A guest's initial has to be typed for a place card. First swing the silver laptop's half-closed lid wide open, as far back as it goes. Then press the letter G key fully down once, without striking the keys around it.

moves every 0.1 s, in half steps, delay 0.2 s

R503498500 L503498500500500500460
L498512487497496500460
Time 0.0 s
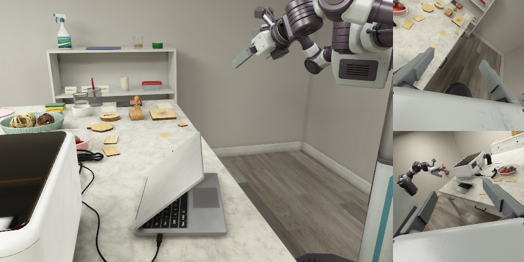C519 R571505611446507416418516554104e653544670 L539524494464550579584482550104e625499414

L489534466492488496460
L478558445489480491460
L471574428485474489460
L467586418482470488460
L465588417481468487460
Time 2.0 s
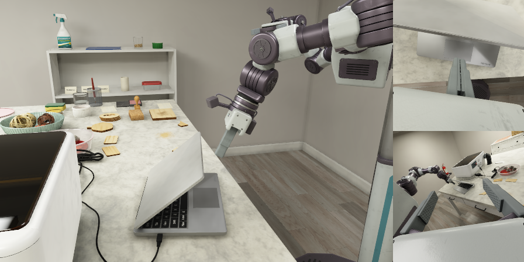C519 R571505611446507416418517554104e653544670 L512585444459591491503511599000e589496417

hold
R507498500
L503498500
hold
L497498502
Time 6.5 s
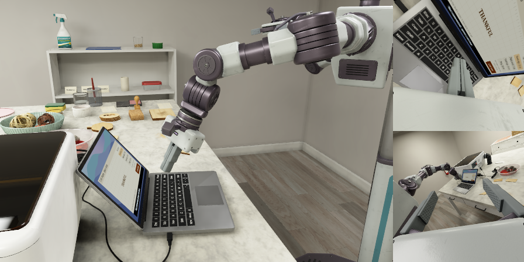C519 R571505611446507416418517554104e653544670 L479594441458590492433475570000e562506429

L506500501
hold
hold
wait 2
L506496501
L508496501
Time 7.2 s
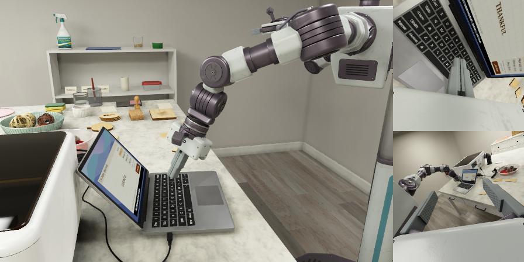C519 R571505611446507416418517554104e653544670 L482597441458591494430472565000e564503428

hold
L504496499
hold
hold
L492524503
L483550504
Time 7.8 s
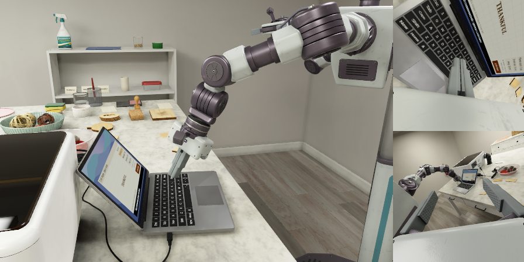C519 R571505611446507416418517554104e653544670 L483597441458591494430472565000e565502428

L485562506
L490552503
L498540501
L503526500
L506518501
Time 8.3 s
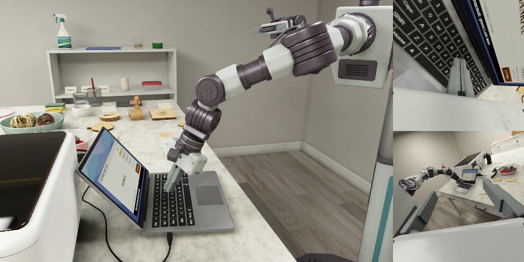C519 R571505611446507416418517554104e653544670 L479609442459591494430472565000e561511431

L503516500
L503510500
L503500500
L503466500
L503426500
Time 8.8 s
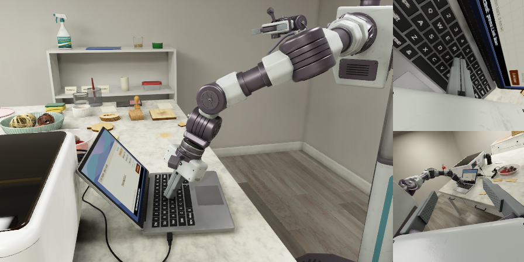C519 R572505611446507416418517554104e654544670 L479612442458591494430472565000e560514432

L510396493500492503500
L524390488499484506540
L537394479499482506540e538432478
L545404470501482504540
L554414462500484503540
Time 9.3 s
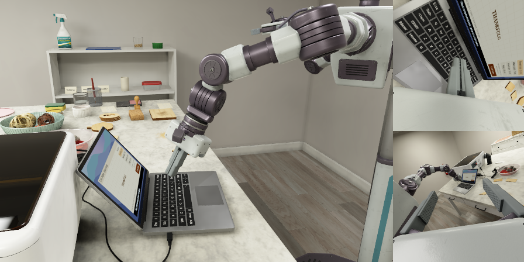C519 R571505611446507416418517554104e654544670 L482593440457590490426471561004e564503428

L560422460500486503540
L556438465500490503540
L545454473501492502540
L527474486500496500540
L511488495500498500540
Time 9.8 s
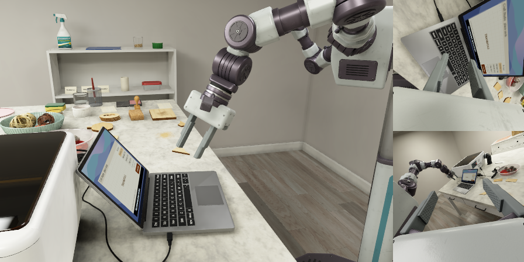C519 R571505611446507416418517554104e653544670 L495574431455588485420468552047e578484424

L503498500500500500540
L502500499500500500534
hold
hold
hold
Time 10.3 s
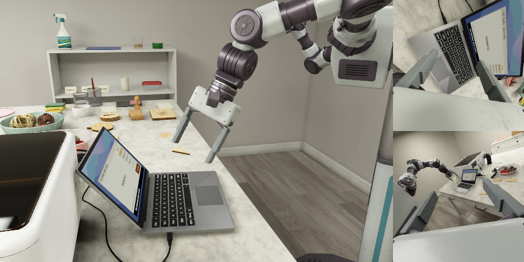C519 R571505611446507416418517554104e653544670 L496572430455588484420468550092e581481423

hold
hold
hold
hold
hold
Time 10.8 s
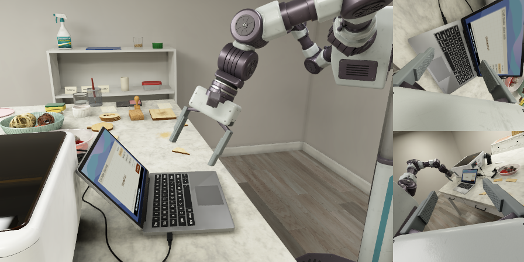C519 R571505611446507416418517554104e653544670 L496572430455588484420468550104e581481423

hold
hold
hold
hold
hold
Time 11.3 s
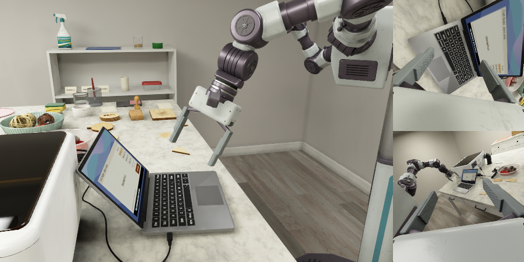C519 R571505611446507416418517554104e653544670 L496572430455588484420468550104e581481423

done
